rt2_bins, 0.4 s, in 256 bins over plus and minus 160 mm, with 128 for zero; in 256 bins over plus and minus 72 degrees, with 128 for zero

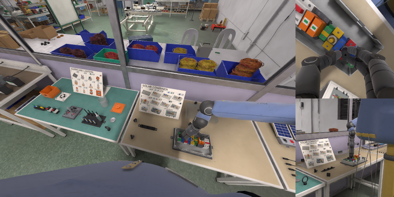R 483 -235 90, 0 0 -100, -61 79 0, 14, tips 0 -20 176, 15 16 177, -15 17 178. Base. Camera 131 12 906, 62 16 -77, 24 -97 0

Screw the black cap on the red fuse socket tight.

0 127 128 128 128 128 56 255 128 128 128 128 128 128 128 128 128 128 128 128
